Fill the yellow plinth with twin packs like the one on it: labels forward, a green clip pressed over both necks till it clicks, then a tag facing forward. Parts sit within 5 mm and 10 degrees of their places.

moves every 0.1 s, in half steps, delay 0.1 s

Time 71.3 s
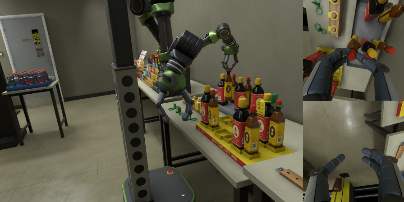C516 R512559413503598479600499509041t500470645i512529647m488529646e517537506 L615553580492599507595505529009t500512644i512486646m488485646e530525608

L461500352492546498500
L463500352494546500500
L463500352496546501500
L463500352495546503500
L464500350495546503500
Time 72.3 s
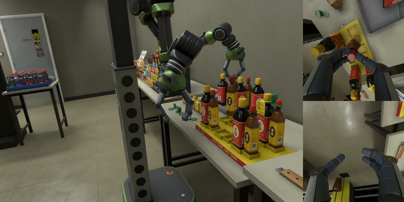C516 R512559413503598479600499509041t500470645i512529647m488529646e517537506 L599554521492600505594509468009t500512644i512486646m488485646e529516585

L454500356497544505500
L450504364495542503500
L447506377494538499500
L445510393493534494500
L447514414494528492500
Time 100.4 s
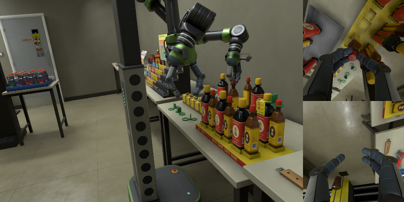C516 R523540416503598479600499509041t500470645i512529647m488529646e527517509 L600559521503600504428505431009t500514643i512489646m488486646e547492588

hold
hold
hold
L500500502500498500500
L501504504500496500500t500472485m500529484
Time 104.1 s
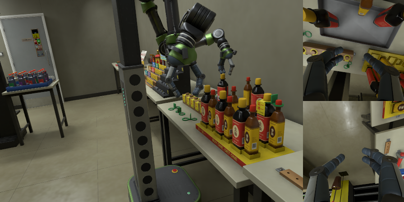C516 R523540417503598479600499509041t500470645i512529647m488529646e527517509 L614560592500600501540501408049t500534645i512468646m488467647e523515627

L521508658500424500500
L518508639500434500500
L514506605500450500500
L508502572500466500500
L504500540
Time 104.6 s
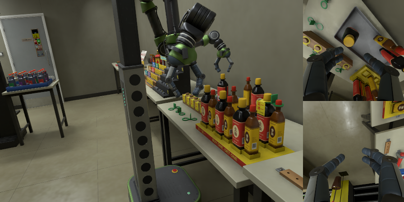C516 R523540417503598479600499509041t500470645i512529647m488529646e527517509 L620562622499600500579500439049t500534645i512468646m488467647e520516633

L499498520502492500500
hold
hold
hold
hold
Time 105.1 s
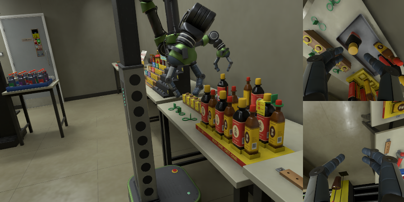C516 R523540416503598479600499509041t500470645i512529647m488529646e527517509 L621562627499600500584501446049t500534645i512468646m488467647e521516633

hold
L498500500
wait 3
L500512502500500498500t500496500i500504500m500504500
L500526502t500495500m500505500
L500544502499500498500i500504500m500505500
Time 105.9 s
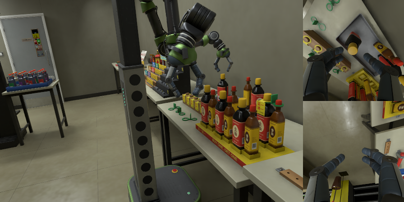C516 R523540416503598479600499509041t500470645i512529647m488529646e527517509 L621563627499600500584501446046t500532645i512469646m488469647e521516633

L498550501t500495500i500504500m500505500
L498548501t500495500i500504500m500505500
L498540501i500504500m500505500
L498524501t500496500i500504500m500505500
L498512501t500496500i500504500m500505500
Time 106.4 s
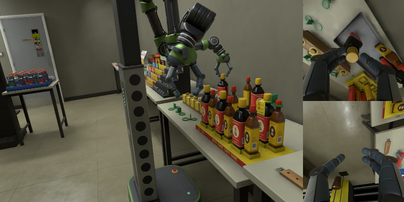C516 R523540417503598479600499509041t500470645i512529647m488529646e527517509 L621572627500600500584500445033t500526645i512475646m488476647e520516633

Lt500496500i500504500m500501500
Lt500496500i500504500m500499500
Lt500496501i500504501m500499500
Lt500496500i500499500
L498490501t500495499i500504499m500505499
L498478501t500484493i500514495m500516495
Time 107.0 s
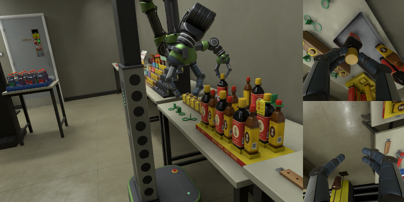C516 R523540417503598479600499509041t500470645i512529647m488529646e527517509 L621573627500600500584500446025t500519646i512478647m488476647e520516633

L498462500t500475487i500523491m500524491
L498446500500502498500t500472484i500524490m500526489
L500442492500508498500t500470483i500525489m500528488
L500444485500516500500t500469481i500528487m500531486
L502456476500524500500
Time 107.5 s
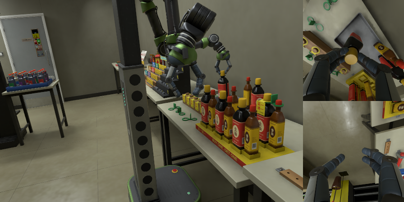C516 R523539417503598479600499509041t500470645i512529647m488529646e527517509 L621566626501600500583499444020t500516644i512481646m488478647e520516633

L504462468500528500500
L505468458500536500500
L508468446498546500500
L510468428498562500500
L512468414498574500500
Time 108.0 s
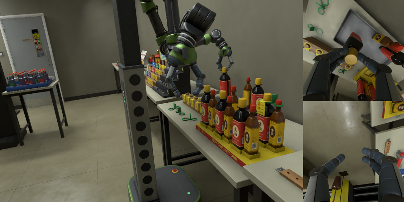C516 R523540417503598479600499509041t500470645i512529647m488529646e527517509 L622559619501600500567500426020t500516644i512481646m488478647e524515632

L513472402498586500500
L515476394496592499500
L516482390496596499500
L516486390494598499500
L515490392494598499500
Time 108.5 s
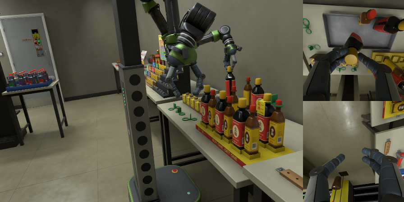C516 R523540416503598479600499509041t500470645i512529647m488529646e527517509 L625555598500600499513499401020t500516644i512481646m488478647e535511628

L515492392495598497500
L515494394493598494500
L514494396494598492500
L514496398492598490500
L513496402493598488500
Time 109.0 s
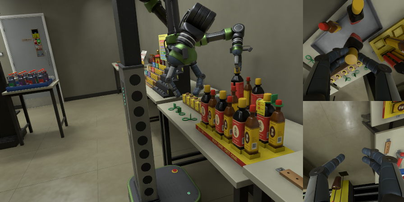C516 R523540416503598479600499509041t500470645i512529647m488529646e527517509 L628555577501600495448496415020t500516644i512481646m488478647e551501619

L512496406494598484500
L512494412495598480500
L510494422498598477500
L510494430498596475500t500470483m500532485
L505496441501596471500
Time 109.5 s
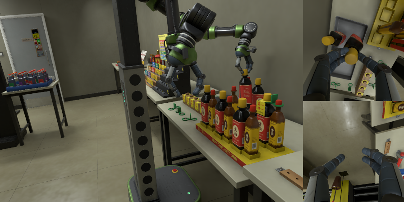C516 R523540416503598479600499509041t500470645i512529647m488529646e527517509 L630556559508599489406504466019t500516644i512481646m488478647e563486606

L503496449504594470500
L498496458507596471500
L495494464511596472500
L491494471516596477500
L486494474520596480500
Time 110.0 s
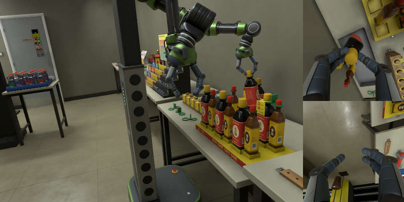C516 R523540416503598479600499509041t500470645i512529647m488529646e527517509 L631556549517597484407522531019t500516644i512481646m488478647e564479595

L481492479522594485500
L476490481525594490500
L469492486526594496500
L462492488527596501500
L453494490526596504500
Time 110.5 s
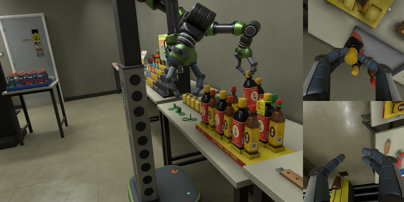C516 R523540416503598479600499509041t500470645i512529647m488529646e527517509 L627556545515598487448519583019t500516644i512481646m488478647e560479588

L446494494525596506500
L435492496523596508500
L424490497520596509500
L415492493516596510500
L410494489512594509500
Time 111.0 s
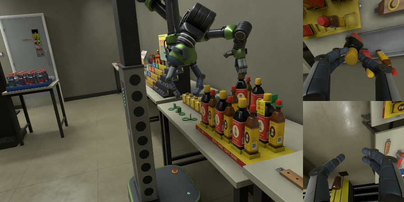C516 R523540416503598479600499509041t500470645i512529647m488529646e527517509 L616555544505600496511503599019t500516644i512481646m488478647e549488586

L414498480508588508500
L424504472504578507500
L440508468500562506500
L455512468497548503500t500471484i500528486m500532484
L468512473497534503500
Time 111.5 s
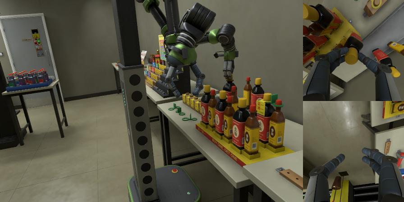C516 R523540417503598479600499509041t500470645i512529647m488529646e527517509 L601556539499600500561501579019t500516644i512481646m488478647e534500591

L476508480498522501500
L485504488498512501500
L491500496498506500500
hold
hold
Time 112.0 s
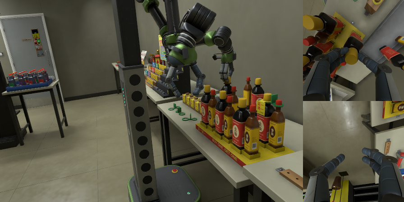C516 R523540416503598479600499509041t500470645i512529647m488529646e527517509 L597559536498600499571503570019t500516644i512481646m488478646e531502591

hold
L498496500
L499498498500498500500
L499500498
L499502498
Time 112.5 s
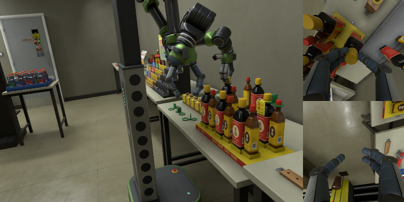C516 R523540416503598479600499509041t500470645i512529647m488529646e527517509 L597559536498600499571503570019t500516644i512481646m488478646e531502591

L499504498
L498506500
L498510500
L498514501
L494518507497498497500
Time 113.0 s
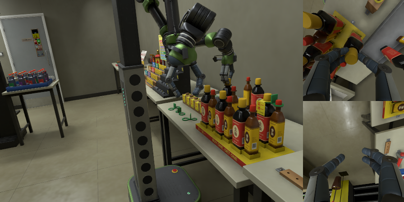C516 R523540416503598479600499509041t500470645i512529647m488529646e527517509 L597561535498600499571503571019t500516644i512481646m488478646e531502591

L493520513495498497500
L491520512
L494518509
L497510503496500499500
hold
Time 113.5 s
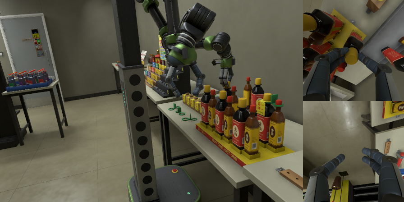C516 R523540417503598479600499509041t500470645i512529647m488529646e527517509 L597566536499600496570503571019t500516644i512481646m488478646e530503593

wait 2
L496500501t500478489i500521491m500525489
L496498501t500492497i500508497m500509497
L496486501t500501500i500499500m500499500
L496472501t500501500i500498500m500498500
L499454504500502500500t500502500i500497500m500497500
L500446506t500503500i500496500m500496500
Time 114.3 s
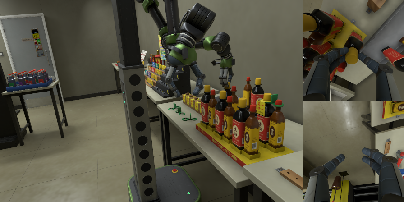C516 R523540416503598479600499509041t500470645i512529647m488529646e527517509 L597565536499600495570504571024t500519644i512480646m488476647e530504593

L507450512500504500500t500509501i500493501m500494500
L512460519500506500500t500509501i500493501m500496500
L518472527502510500500m500498500
L523482533502512500500
L533488541500516498500
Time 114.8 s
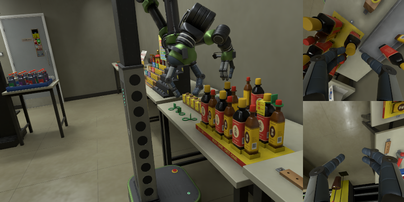C516 R523540416503598479600499509041t500470645i512529647m488529646e527517509 L599556539499600496573504569040t500529645i512472647m488471647e530504594

L544494553500520498500
L560500573500528498500
L578506592502536499500
L594512611502542499500
L605514622502548499500
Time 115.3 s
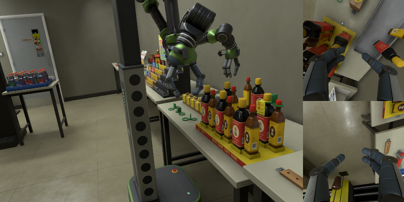C516 R523540416503598479600499509041t500470645i512529647m488529646e527517509 L609556549498600497582503557041t500529645i512472647m488471647e532506600

L609516629500550498500
L613518632500552498500
L613518632500552498500
L611518632503552497500
L603516623503548497500
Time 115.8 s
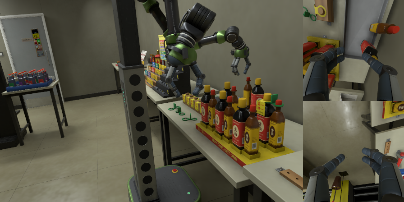C516 R523540417503598479600499509041t500470645i512529647m488529646e527517509 L632559573497600498597503526041t500529645i512471647m488471647e540505610

L592514610501544496500
L571510586500534498500
L551506560500524498500
L526502536
hold
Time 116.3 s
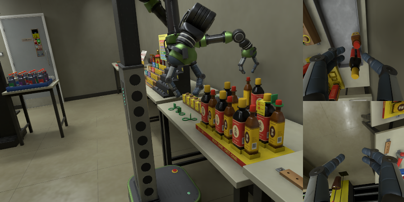C516 R523540417503598479600499509041t500470645i512529647m488529646e527517509 L651562593497600500600503498041t500529645i512471647m488471647e551500617

hold
hold
hold
hold
L498512501500502500500t500496500i500505500m500505500
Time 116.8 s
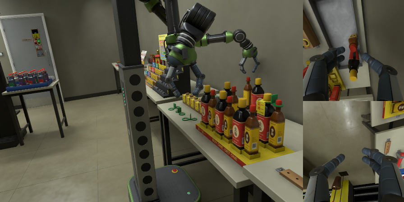C516 R523540416503598479600499509041t500470645i512529647m488529646e527517509 L652562594498600500600502495041t500529645i512471647m488471647e552499618

L498528501500504500500
L498544501t500496500i500505500m500505500
L498550501500504498500t500496500i500505500m500505500
L498548501t500496500i500505500m500505500
L498540501t500496500i500505500m500505500
